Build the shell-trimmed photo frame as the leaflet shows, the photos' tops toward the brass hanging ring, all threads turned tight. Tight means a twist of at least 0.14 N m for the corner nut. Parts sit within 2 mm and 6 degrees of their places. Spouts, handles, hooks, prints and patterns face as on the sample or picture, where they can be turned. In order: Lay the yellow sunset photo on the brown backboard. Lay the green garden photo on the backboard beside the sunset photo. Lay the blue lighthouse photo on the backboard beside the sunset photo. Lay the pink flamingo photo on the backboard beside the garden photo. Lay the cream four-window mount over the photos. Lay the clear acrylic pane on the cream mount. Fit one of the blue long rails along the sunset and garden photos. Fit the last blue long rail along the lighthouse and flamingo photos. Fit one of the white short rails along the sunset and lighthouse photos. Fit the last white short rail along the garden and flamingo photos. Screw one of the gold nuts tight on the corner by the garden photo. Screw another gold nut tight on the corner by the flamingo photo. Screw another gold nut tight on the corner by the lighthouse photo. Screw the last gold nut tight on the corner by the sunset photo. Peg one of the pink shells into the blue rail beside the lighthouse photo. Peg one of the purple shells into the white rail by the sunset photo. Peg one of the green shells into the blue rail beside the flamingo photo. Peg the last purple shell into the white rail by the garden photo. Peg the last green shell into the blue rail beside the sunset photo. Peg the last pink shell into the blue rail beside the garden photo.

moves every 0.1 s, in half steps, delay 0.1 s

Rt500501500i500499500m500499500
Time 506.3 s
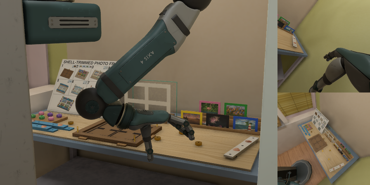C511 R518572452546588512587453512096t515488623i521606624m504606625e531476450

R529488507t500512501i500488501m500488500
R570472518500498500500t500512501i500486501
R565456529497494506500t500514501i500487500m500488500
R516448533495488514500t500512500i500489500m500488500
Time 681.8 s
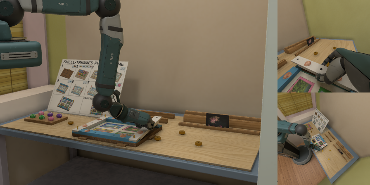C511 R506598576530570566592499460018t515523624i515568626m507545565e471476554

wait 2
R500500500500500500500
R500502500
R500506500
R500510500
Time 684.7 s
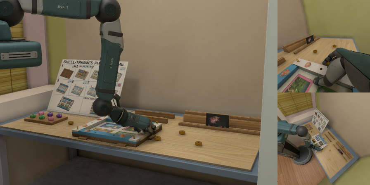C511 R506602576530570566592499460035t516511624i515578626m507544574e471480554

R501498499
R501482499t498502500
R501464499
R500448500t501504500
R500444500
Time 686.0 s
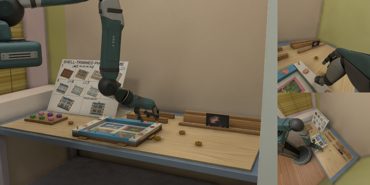C511 R509588574521589541598483488030t515516624i515578626m507544574e469460552

R511506497462470495500
R511508497462470495500
R511508497463470496500
R511508497464468495500
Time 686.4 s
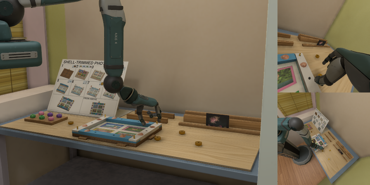C511 R511590572518596522597479512030t515516624i515578626m507544574e469458552

R510508498464468495500
R510508498464468495500
R511508497464466495500
R510508495464466495500
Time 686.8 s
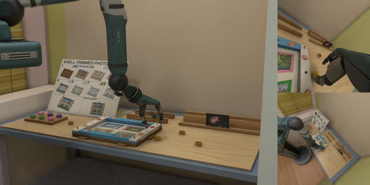C511 R513592571519598501591482539030t515516624i515578626m507544574e468458552

R510510495466466496500
R508510497466466496500
R508510497467466497500
R508512497470470497500
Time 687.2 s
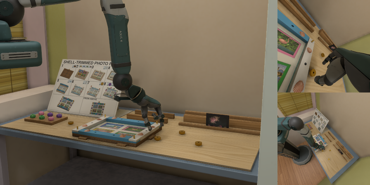C511 R516594569524595482577492563030t515516624i515578626m507544574e468458553

R506524497480480498500
R501536499490490499500
R500528500
R500512500
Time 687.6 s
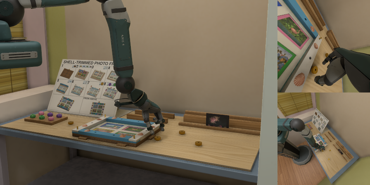C511 R517599568528592474569500573030t515516624i515578626m507544574e469462553

hold
hold
R500510500t500504500i500495500
R500522500
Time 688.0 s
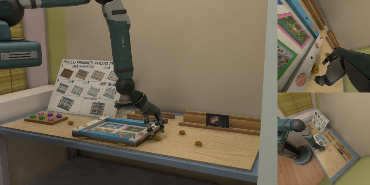C511 R517600568528592474569500573029t515516624i515578626m507544574e469463553

R500528500t500501500i500498499
R500526500t501508499i501491498m500500499
R499516499t500502500i500499500m499500500
R500506500t500506499i500494499m500500499
